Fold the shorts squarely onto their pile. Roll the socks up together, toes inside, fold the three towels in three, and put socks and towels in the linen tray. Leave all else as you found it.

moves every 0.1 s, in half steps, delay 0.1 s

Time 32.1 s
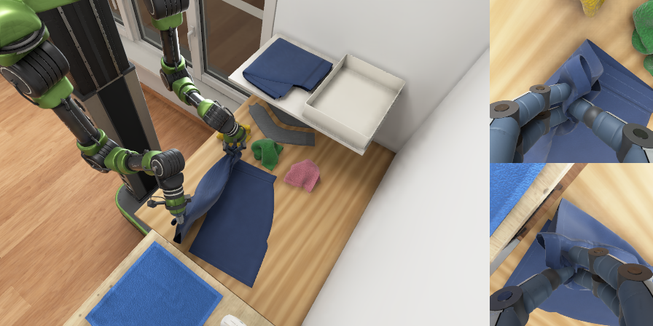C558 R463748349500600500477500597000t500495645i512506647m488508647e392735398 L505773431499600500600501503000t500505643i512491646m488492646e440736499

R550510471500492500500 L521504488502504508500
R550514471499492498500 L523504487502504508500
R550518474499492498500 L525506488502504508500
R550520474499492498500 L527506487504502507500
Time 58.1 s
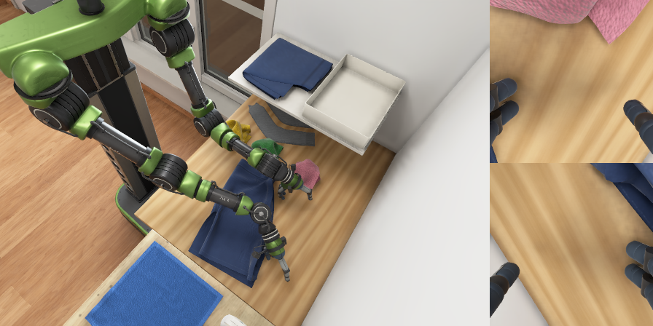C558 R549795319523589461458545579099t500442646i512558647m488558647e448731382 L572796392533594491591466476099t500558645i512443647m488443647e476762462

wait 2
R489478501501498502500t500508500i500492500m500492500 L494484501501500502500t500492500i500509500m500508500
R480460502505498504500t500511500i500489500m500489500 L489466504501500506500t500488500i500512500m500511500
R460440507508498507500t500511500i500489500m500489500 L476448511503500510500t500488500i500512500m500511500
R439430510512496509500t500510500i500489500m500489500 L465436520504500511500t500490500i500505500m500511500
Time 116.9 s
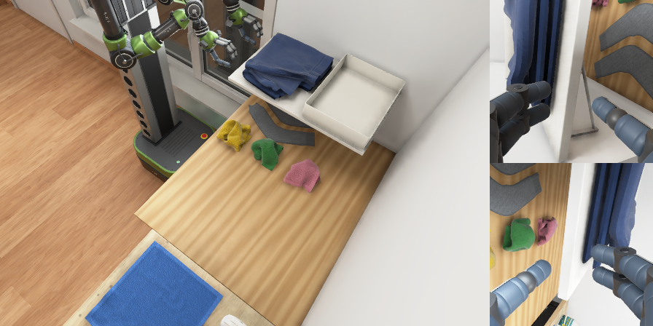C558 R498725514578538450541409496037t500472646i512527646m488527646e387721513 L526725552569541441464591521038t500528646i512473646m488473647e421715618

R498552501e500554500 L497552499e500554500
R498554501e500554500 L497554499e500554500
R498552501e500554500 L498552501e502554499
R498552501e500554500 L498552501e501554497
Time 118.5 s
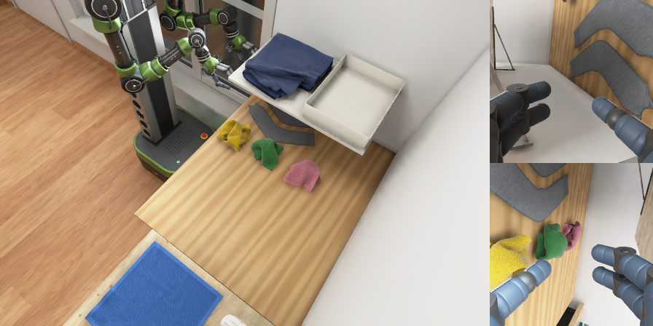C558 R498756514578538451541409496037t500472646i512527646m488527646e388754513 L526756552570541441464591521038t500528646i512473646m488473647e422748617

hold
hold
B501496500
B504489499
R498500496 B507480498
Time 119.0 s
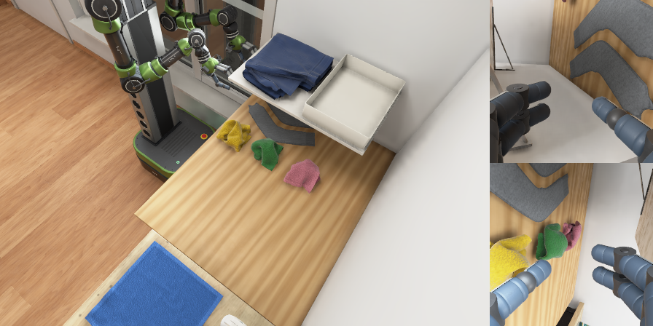C558 R497756513578538450541409496037t500472646i512527646m488527646e387754511 L525756550569541441464591521038t500528646i512473646m488473647e421748615

B510472497
B512464497
B514457497
B516451496
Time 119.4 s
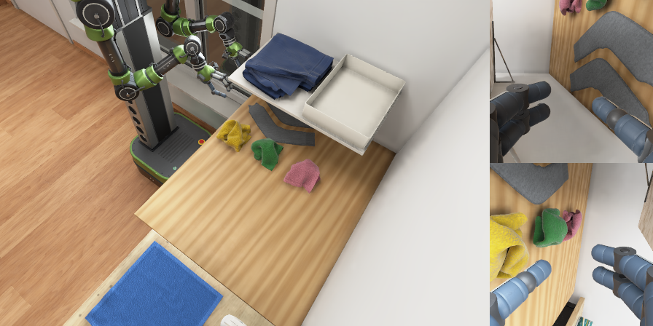C558 R492756496578538450541409495037t500472646i512527646m488527646e382754496 L520756533569541440464591521038t500528646i512473646m488473647e417748600

B518446495
B520442495
B521439495
B522437495
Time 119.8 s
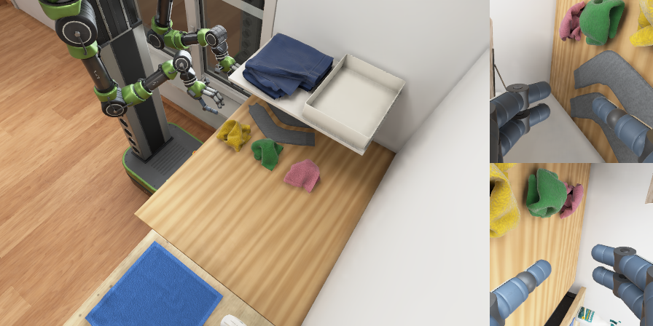C558 R483756469577538448541409495037t500472646i512527646m488527646e373754471 L512756506568541439465591522038t500528646i512473646m488473647e409748574

B522435495
B522435495
B521437495
B521439495
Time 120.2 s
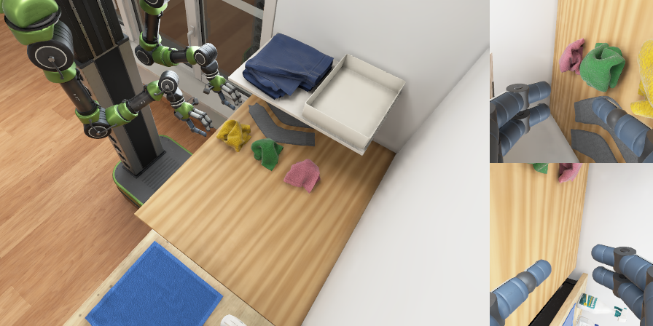C558 R471756435576538447541409494037t500472646i512527646m488527646e362754443 L500756472567541438465591523038t500528646i512473646m488473647e400748546

B520442495
B518446495
B516452496
B514458497
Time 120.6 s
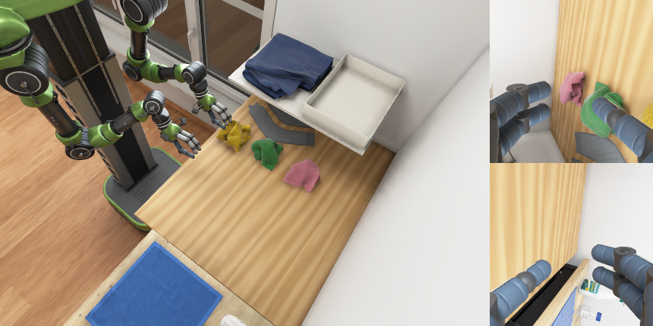C558 R463756413575538446541409493037t500472646i512527646m488527646e353754419 L492756449566541437465591523038t500528646i512473646m488473647e392748521

B512465497
B509473497
B506481498
B504489499
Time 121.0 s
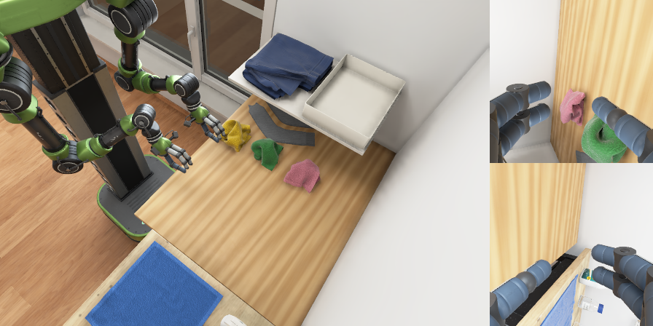C558 R457756400575538446541409493037t500472646i512527646m488527646e348754407 L487756436566541437466591524038t500528646i512473646m488473647e388748509

hold
hold
hold
hold
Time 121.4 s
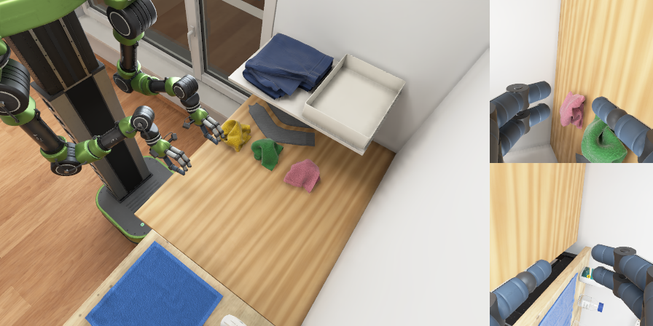C558 R457756400575538446541409493037t500472646i512527646m488527646e347754406 L487756436566541437465591523038t500528646i512473646m488473647e388748508

hold
hold
R497496486497498502500 L511492491496494500500t500503500i500497500m500497500
R497494470494494506500 L530484488490486503500
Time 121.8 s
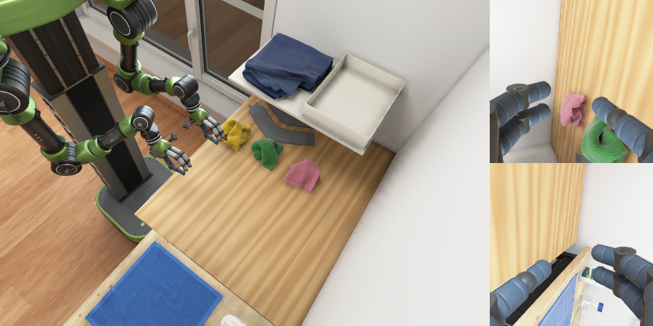C558 R457756399575538446541409494037t500472646i512527646m488527646e347754406 L488756435566541437465591523039t500528646i512473646m488473647e388748508

R494490448487490510500 L552476482482478505500
R491488431485488513500 L568474482476470506500
R487488423482488517500 L574478488474464510500
R483488420482488517500 L572484501475462512500
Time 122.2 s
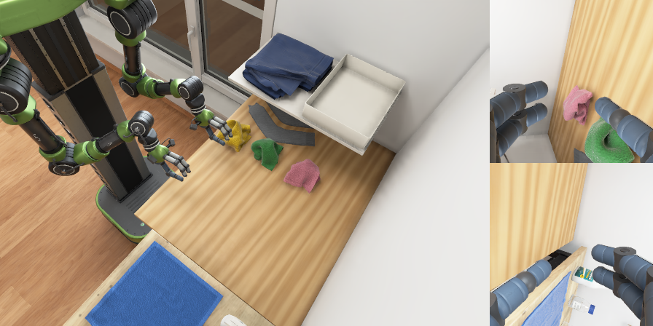C558 R456754389576539447548412503037t500472646i512527646m488527646e346754405 L498752433574536443460591506044t500531646i512470646m488470647e396751502

R479490425482488517500 L568490515476460514500
R476492429485488518500 L565492526477460515500
R475494434485490518500 L557496537478460517500
R472494438486490517500 L550500548480460518500
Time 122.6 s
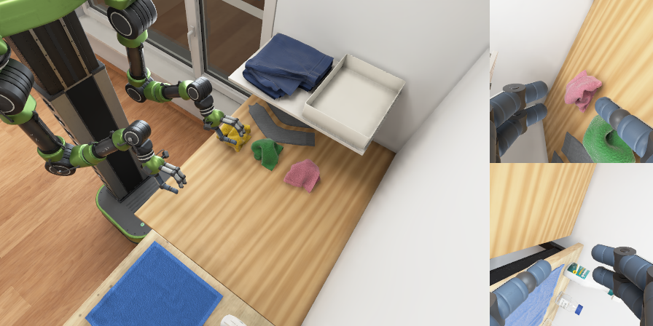C558 R453753376575542449556418515037t500472646i512527646m488527646e344754405 L510751436582536456453587483044t500531646i512470646m488470647e402753497

R472496442488492516500 L540510560484458520500
R471496445489492518500 L535518570485458522500
R469496449489492518500 L528524578485458522500
R468496451489492518500 L524530583487458521500
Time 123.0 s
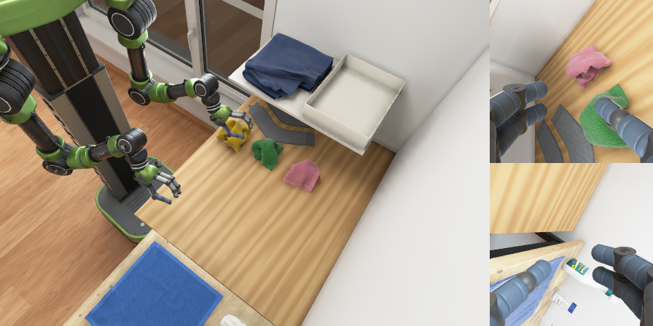C558 R449753367574546450562425524037t500472646i512527646m488527646e343754406 L516754448586543473449578463044t500531646i512470646m488470647e404753495

R467498457491494517500 L517532584487458521500
R466498460493494516500 L510532584487458521500
R464500460493494516500 L502534586487458521500
R465500462493494516500 L494536588488458523500
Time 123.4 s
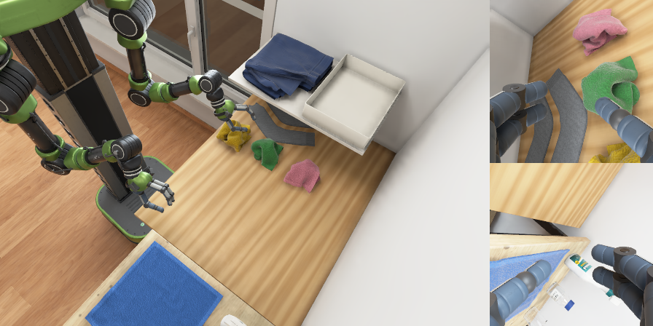C558 R443753358571551451568434531037t500472646i512527646m488527646e341754406 L519760464584554492452567443044t500531646i512470646m488470647e403753493

R465500462493494516500 L487540592488458523500
R463500463494494515500 L483542592488458523500
R463500463495494516500 L478540588487458521500
R462500464495496516500 L475540583487458521500
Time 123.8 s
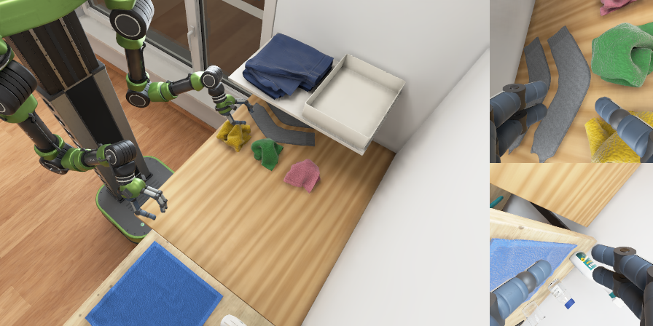C558 R438753353569555452572440535037t500472646i512527646m488527646e340754407 L516767478577563505458557429044t500531646i512470646m488470647e400753491

R463500466495496516500 L472538580487460521500
R459500468495496516500 L468540578485460522500
R457500469495494516500 L467540576485458522500
R457500472496494518500 L466540574484458520500
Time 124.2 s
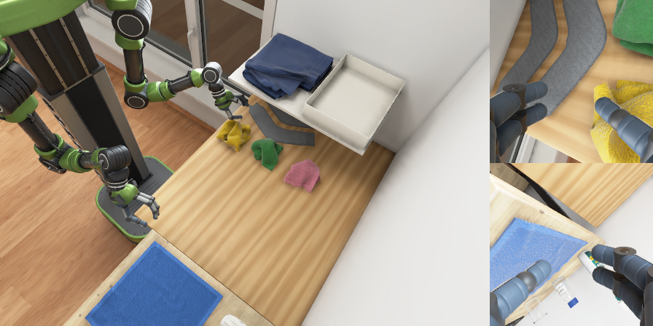C558 R432753347564560453576448539037t500472646i512527646m488527646e340754408 L511774491566573516470545416044t500531646i512470646m488470647e398752488

R455502473496494518500 L466538570486458519500
R452502472498496517500 L468536566484458520500
R449502471499496519500 L468536561483458519500
R448502472499496519500 L469536559482458517500
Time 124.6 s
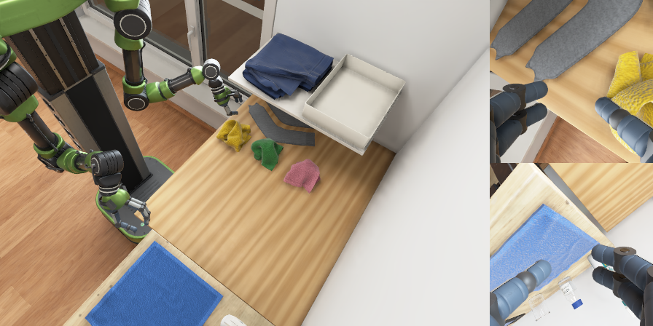C558 R424754342559566454580457542037t500472646i512527646m488527646e339754409 L505781502553582523487534407044t500531646i512470646m488470647e398752486

R444502474498494522500 L471534555482458517500
R442502475498494522500 L476532552482458517500
R439502477500494521500 L486530549481458515500
R436502476501496522500 L496528546480458513500
